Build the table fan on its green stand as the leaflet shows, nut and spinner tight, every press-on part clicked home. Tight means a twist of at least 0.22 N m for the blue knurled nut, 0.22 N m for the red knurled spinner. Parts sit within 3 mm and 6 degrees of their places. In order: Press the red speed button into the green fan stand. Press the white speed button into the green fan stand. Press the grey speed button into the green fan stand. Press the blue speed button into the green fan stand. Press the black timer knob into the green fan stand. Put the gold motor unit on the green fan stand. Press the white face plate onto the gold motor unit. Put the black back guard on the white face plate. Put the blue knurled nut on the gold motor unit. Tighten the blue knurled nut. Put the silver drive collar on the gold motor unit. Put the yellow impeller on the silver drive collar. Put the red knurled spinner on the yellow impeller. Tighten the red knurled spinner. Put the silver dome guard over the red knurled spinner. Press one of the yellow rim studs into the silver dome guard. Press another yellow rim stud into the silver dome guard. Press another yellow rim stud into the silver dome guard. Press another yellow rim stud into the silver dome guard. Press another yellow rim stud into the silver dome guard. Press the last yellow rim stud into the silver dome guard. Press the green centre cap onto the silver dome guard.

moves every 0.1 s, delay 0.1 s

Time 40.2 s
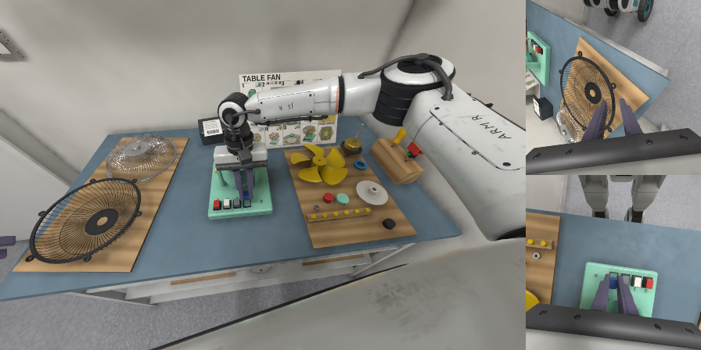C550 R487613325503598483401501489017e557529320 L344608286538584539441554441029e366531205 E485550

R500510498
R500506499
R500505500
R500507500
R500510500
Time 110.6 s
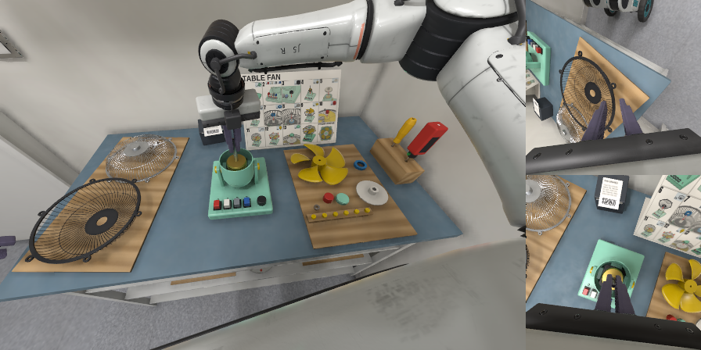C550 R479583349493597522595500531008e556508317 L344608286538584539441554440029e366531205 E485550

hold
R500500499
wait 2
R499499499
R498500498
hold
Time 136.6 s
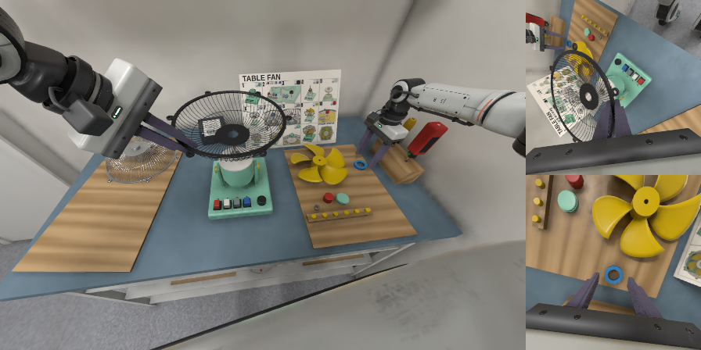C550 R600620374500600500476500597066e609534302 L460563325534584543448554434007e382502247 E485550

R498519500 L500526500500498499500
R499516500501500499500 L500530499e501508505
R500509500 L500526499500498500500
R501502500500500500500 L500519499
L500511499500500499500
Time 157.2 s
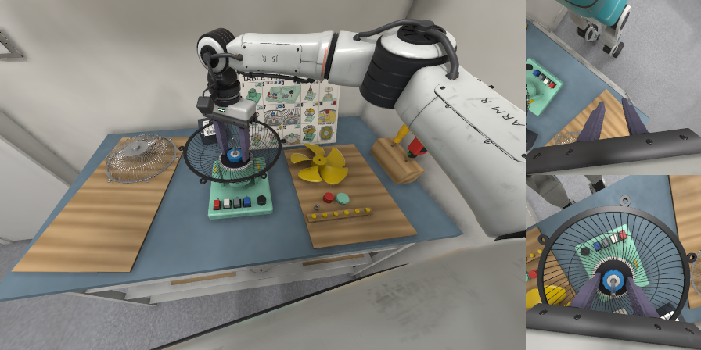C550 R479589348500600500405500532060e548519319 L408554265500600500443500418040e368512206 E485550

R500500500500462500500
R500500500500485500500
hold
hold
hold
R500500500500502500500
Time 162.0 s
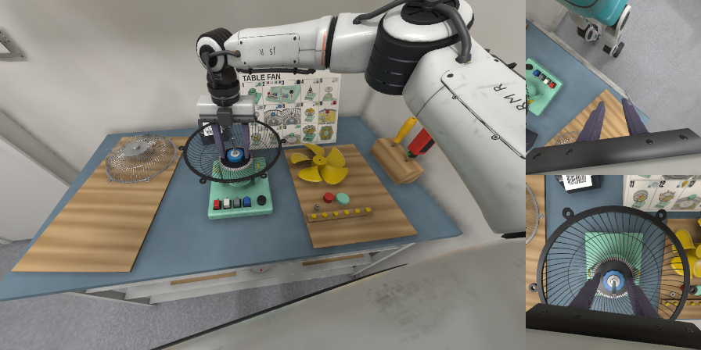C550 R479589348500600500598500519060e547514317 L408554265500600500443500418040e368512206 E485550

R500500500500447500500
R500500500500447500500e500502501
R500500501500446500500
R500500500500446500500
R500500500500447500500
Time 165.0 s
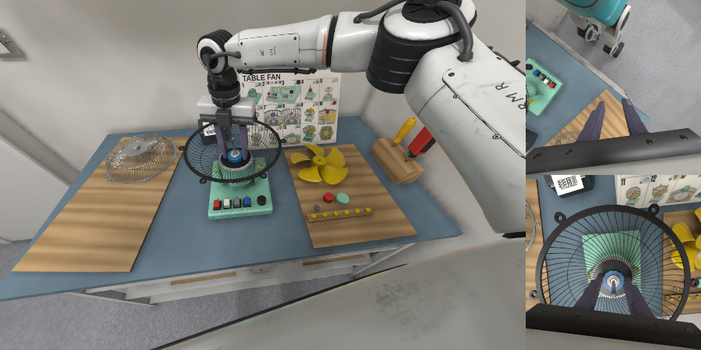C550 R479589348500600500599500485048e546512317 L408554265500600500443500418040e368512206 E485550

hold
R500500500500512500500
R500500500500524500500
R500500500500527500500
R500500500500527500500
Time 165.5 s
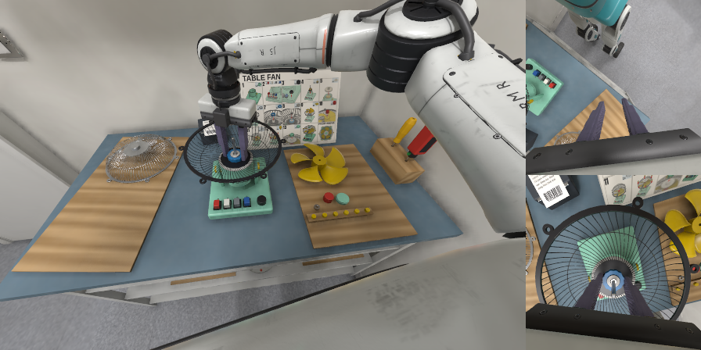C550 R479589348500600500594500466048e546512317 L408554265500600500443500418040e368512206 E485550

R500500500500527500500
R500500500500527500500
R500500500500528500500
R500500500500528500500
R500500500500528500500
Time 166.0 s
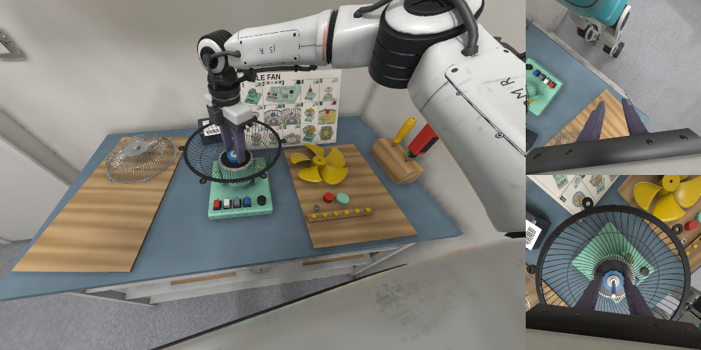C550 R479590348500600500564500423048e546510316 L408554265500600500443500418040e368512206 E485550

R500500500500528500500
R500500500500530500500
R500500500500493500500
hold
hold
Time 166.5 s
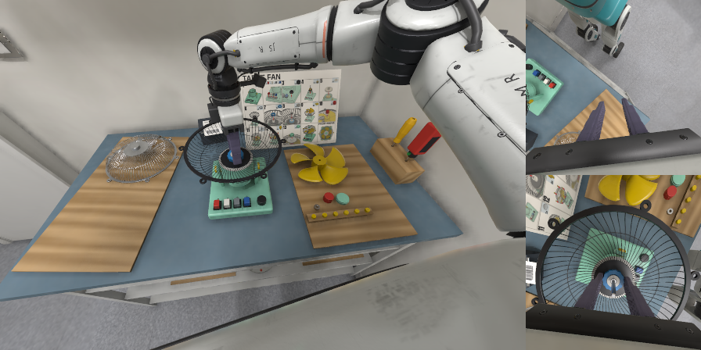C550 R479590348500600500540500408049e546509316 L408554265500600500443500418040e368512206 E485550

hold
hold
R500500500500500500512
hold
hold
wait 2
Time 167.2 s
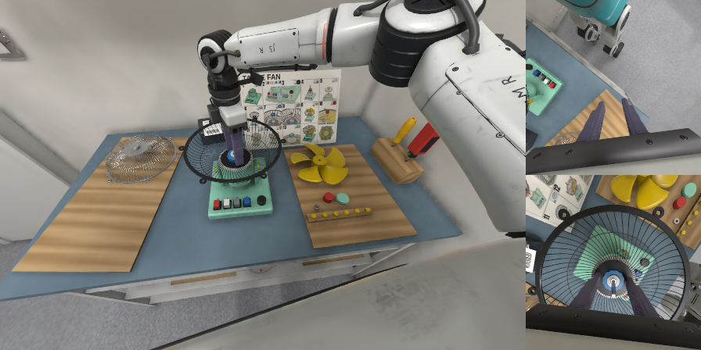C550 R479590348500600499545500411060e546510316 L408554265500600500443500418040e368512206 E485550

hold
R500487500
R500474500
R500465500
R502461500500498500500
R513467499500494500500
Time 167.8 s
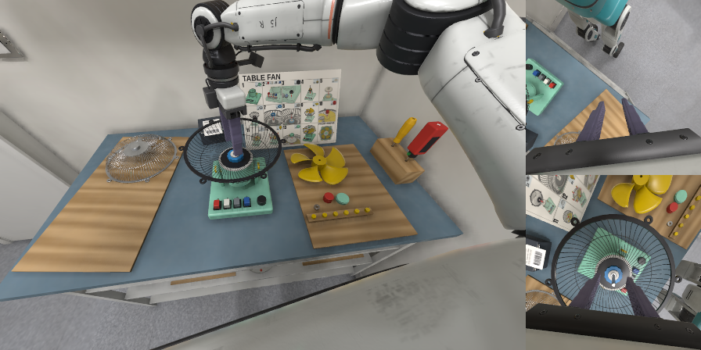C550 R479578348500600500546500411060e546505315 L408554265500600500443500418040e368512206 E485550

R527477498500489500474
R543490498500482499500
R555500497500477499500
R559506493500474500500
R560508489500473500500
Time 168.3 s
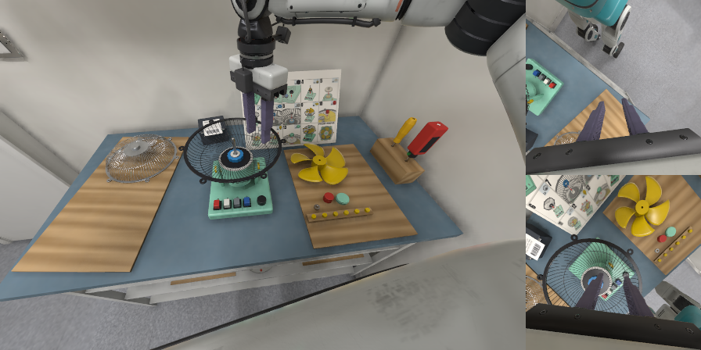C550 R500570347500600501571501429037e564500314 L408554265500600500443500418040e368513206 E485550

R559508483499473499500e557505486
R557508478499473499500
R554511473499474499500
R550516469499475499500
R542529472500478499500
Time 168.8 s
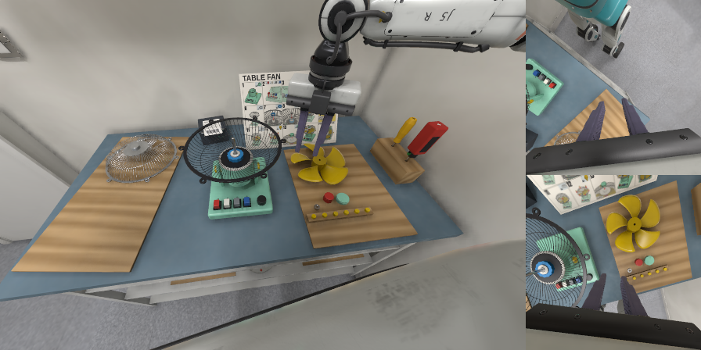C550 R531575335499600500596501473034e597505305 L408554265500600500443500418040e368512206 E485550

R533543478500483499500
R523554485499489499500
R514559491499493499500e508519498
R508559494499496499500
R504554497500498500500
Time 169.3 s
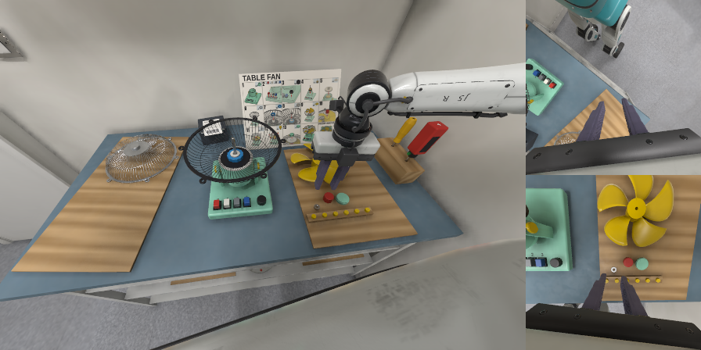C550 R545605326500600500600500499034e613519298 L408554265500600500443500418040e368512206 E485550

R502543499
R500529500
R500514500
hold
hold
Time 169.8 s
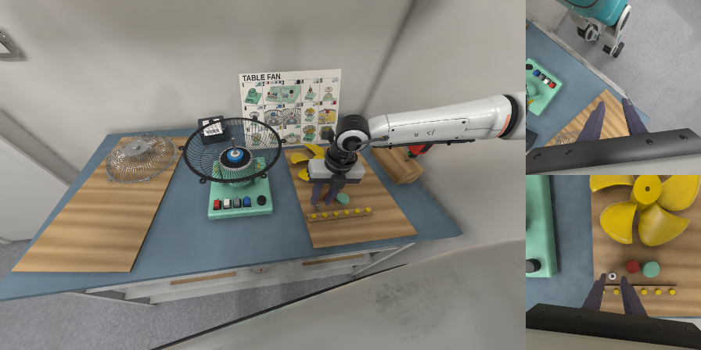C550 R546619326500600500600500499034e611524300 L408554265500600500443500418040e368512206 E485550

hold
hold
hold
R498508499
R498516499
R499519499
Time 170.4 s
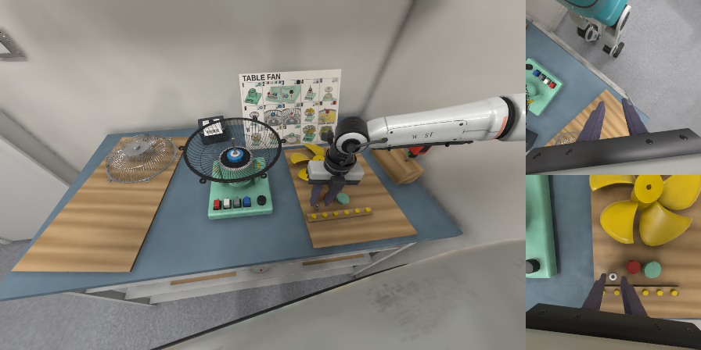C550 R546622325500600500600500499034e610525301 L408554265500600500443500418040e368512206 E485550

R499516500e494503505
R500509500
hold
hold
R500500500500500500474
hold
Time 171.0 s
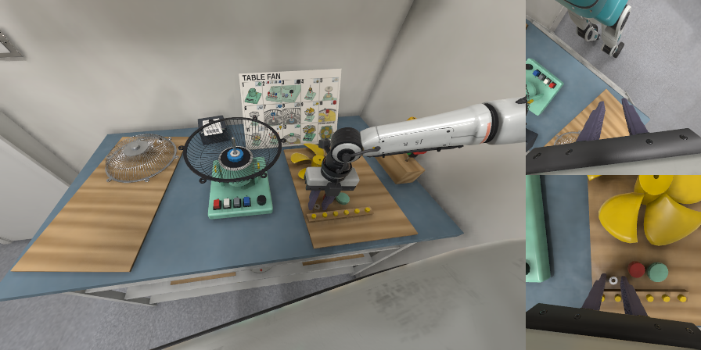C550 R545626325500600500600500499034e609526303 L408554265500600500443500418040e368512206 E485550

hold
hold
hold
hold
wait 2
R500487500
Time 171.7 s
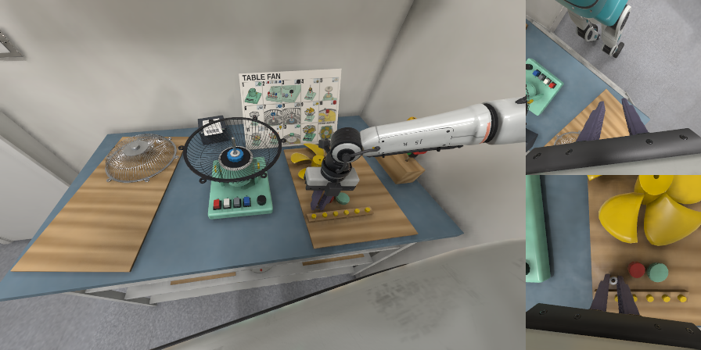C550 R545627325500600500600500499018e609526303 L408554265500600500443500418040e368512206 E485550

R499472500
R497456500
R495445501
R491440503e498475497
R485440504
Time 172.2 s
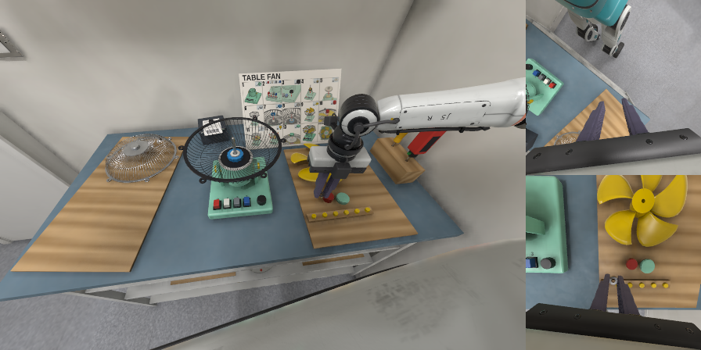C550 R544605326500600501600500499018e612521299 L408554265500600500443500418040e368512206 E485550

R477442506
R470446508
R461453511
R453462513
R446474516e448480520
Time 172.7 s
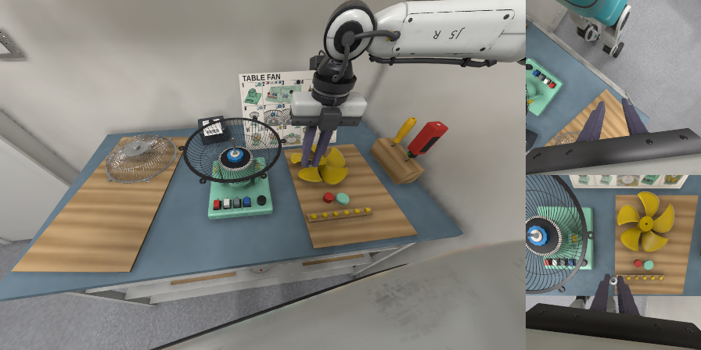C550 R524574331500600500600500499018e595505306 L408554265500600500443500418040e368512206 E485550

R442483517e443484518
R440489517e441491515
R439493517e440497512
R441496517e440501508
R445498517
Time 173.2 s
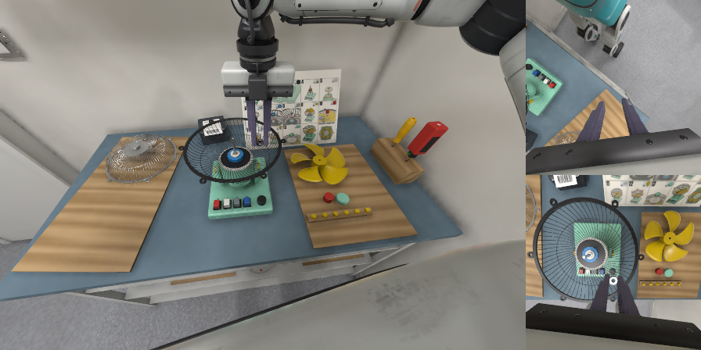C550 R492568340501600499600499499018e561500314 L408554265500600500443500418040e368512206 E485550

R459502513
R475506508
R489505505
R497502503
hold
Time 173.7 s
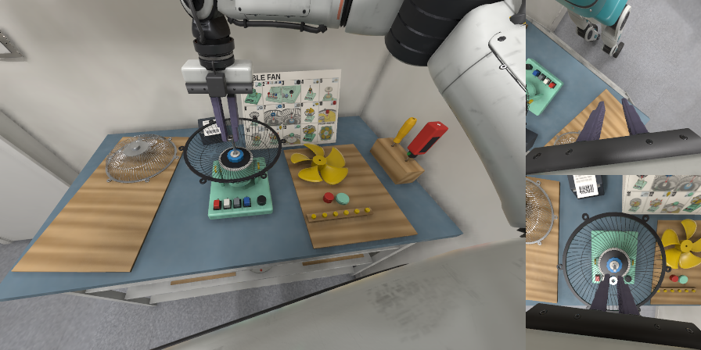C550 R479569344500600500600500499018e548503314 L408554265500600500443500418040e368512206 E485550

hold
hold
R501502509
R501504516
R501505512
R500505504
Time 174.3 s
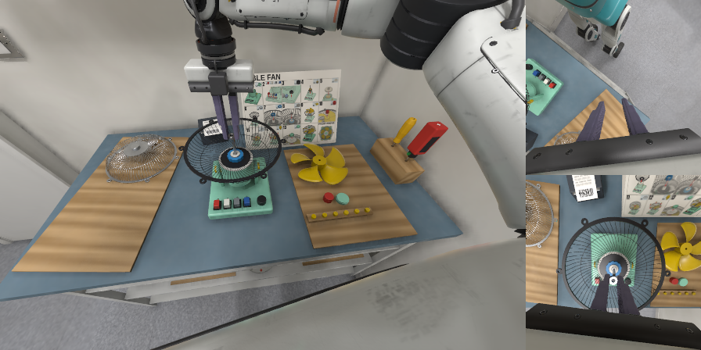C550 R479570348500600500600500499018e546505314 L408554265500600500443500418040e368512206 E485550

R500505500501500500500
R500506499
R500504500
hold
hold
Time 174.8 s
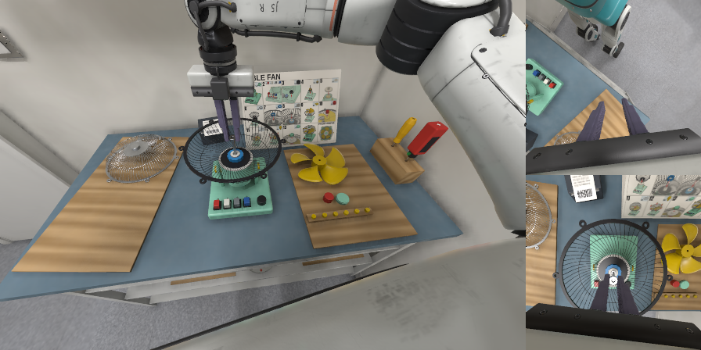C550 R479573348500600501600500499018e546505315 L408554265500600500443500418040e368512206 E485550

R500509500
R500518500
R500523500
R500523500
R500519500
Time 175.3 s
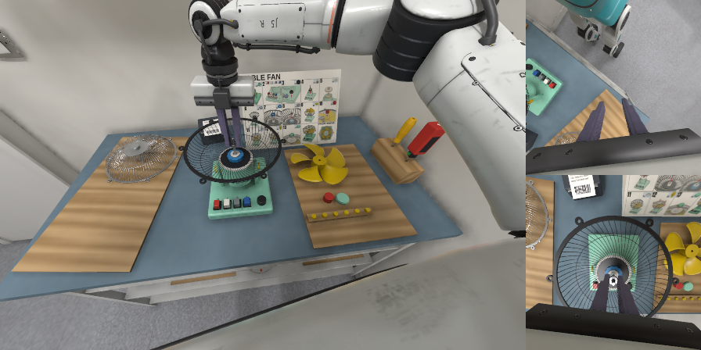C550 R479579348500600500600500499018e547508316 L408554265500600500443500418040e368512206 E485550

R500513500
R500506500
hold
hold
R500500500500500500511
hold
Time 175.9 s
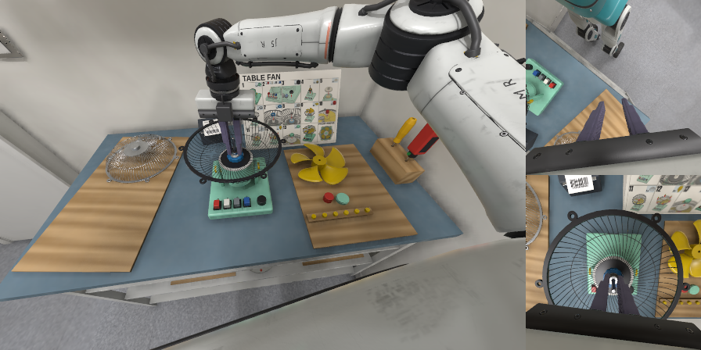C550 R479586348500600501600500499018e547511317 L408554265500600500443500418040e368512206 E485550

hold
hold
hold
hold
R500487500
R500472500
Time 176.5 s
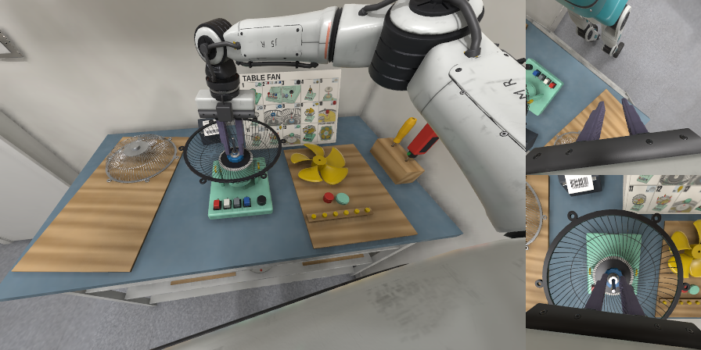C550 R479585348500600500600500499029e547511317 L408554265500600500443500418040e368512206 E485550

R501462501
R507461502500499500538
R524473507
R542489512500498500500
R553500516499497500500
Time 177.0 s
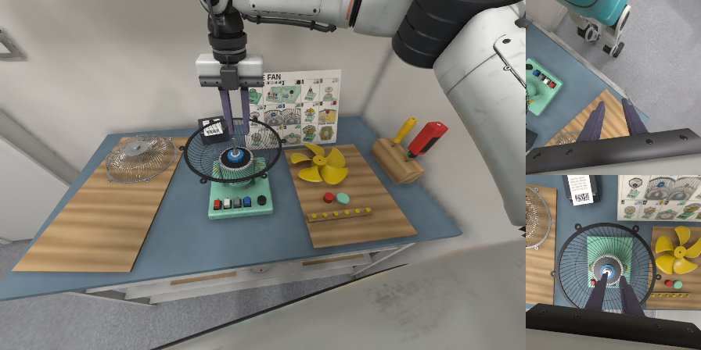C550 R489568351500600501600500501041e556503315 L408554265500600500443500418040e368513206 E485550

R557505517499497500500e545501499
R559509517500497499500
R559510518500496499500
R560513518499496500500
R561517518500497500500
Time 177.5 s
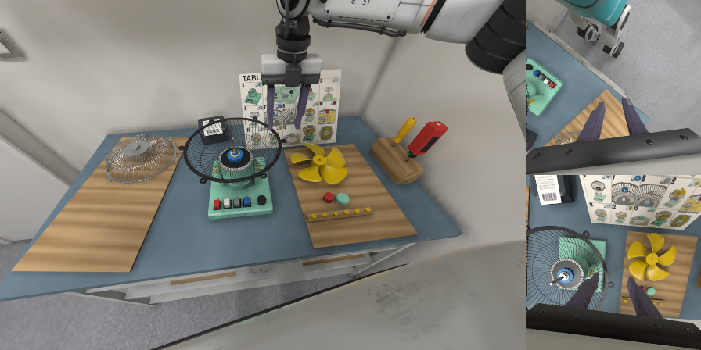C550 R522573361499600500600501508067e580507314 L408554265500600500443500418040e368512206 E485550

R559522517500497499500
R555528516500497499500
R550537516500498499500
R543545513500498500500e519519495
R531552510500498500500e511519498
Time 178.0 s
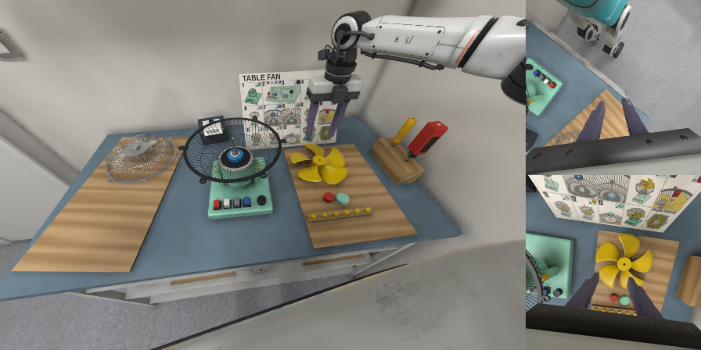C550 R551591370500600500599500513067e596517310 L408554265500600500443500418040e368512206 E485550

R520553506
R510544503
R503531501
R500515500
R500504500
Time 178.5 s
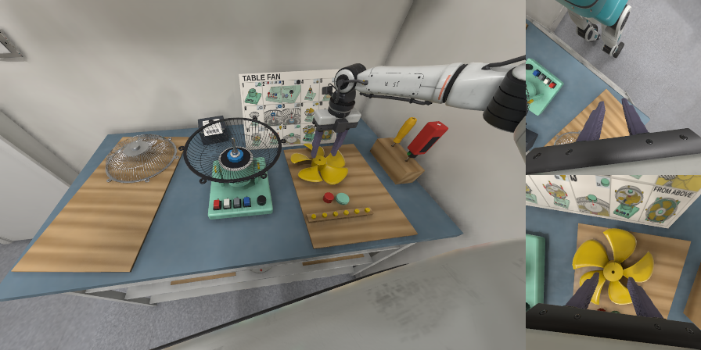C550 R556611372500600500599500514067e596525311 L408554265500600500443500418040e368512206 E485550

hold
hold
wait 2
R499510500
R498519500
R498522500
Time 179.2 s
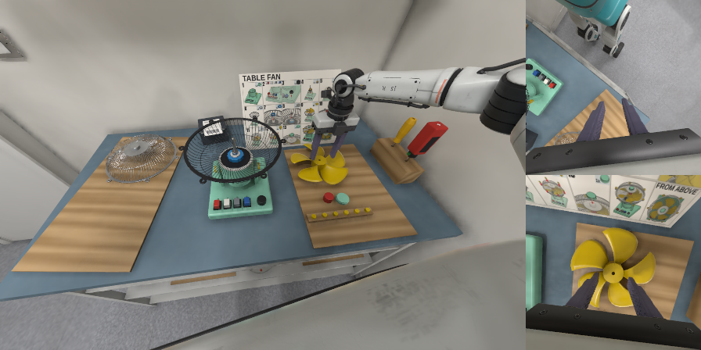C550 R556615372500600500599500514067e596527311 L408554265500600500443500418040e368512206 E485550

R499519500
R500511500
R500503500
hold
R500500500500500500475
